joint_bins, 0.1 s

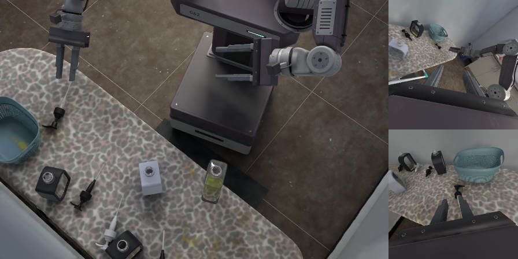R joints 49 44 115 103 45 27, 490 -411 819, 79 15 -60, 17 -98 -2, 30. L joints 16 16 102 60 86 93, 415 53 1068, 7 -88 -47, -82 -32 48, 56. Torso joints 547. Camera 1037 195 2107, -38 -12 -92, -36 93 2

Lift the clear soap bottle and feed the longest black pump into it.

125 133 124 133 123 126 71 119 137 115 128 131 147 130 128
